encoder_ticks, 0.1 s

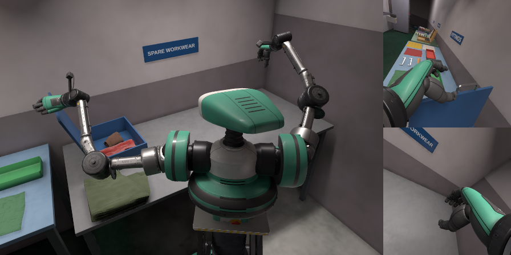R joints 122 27 -76 51 -97 74 -172, 674 -170 536, 25 4 -97, 92 30 25, 52, tips 15 13 124, 21 80 125, 4 81 125, -13 81 122, -27 83 109. L joints 115 108 -75 86 24 -75 111, 281 855 474, 61 60 -51, 62 -77 -16, 72, tips 19 -13 125, 22 -99 126, 4 -101 120, -12 -89 114, -25 -76 101. Torso joints 266. Base. Camera -696 46 1003, 83 12 -55, 11 -99 -4
3434,2352,1186,2630,946,2885,91,52,15,13,124,21,80,125,4,81,125,-13,81,122,-27,83,109,3359,3274,1190,3027,2321,1198,3306,72,19,-13,125,22,-99,126,4,-101,120,-12,-89,114,-25,-76,101,266,0,0,2048

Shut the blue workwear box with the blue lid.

3434,2352,1186,2630,946,2885,91,52,15,14,125,21,80,125,4,81,125,-12,80,122,-27,83,109,3355,3268,1181,3014,2319,1209,3315,73,19,-13,125,22,-102,125,4,-105,121,-12,-92,116,-25,-79,102,266,0,0,2048
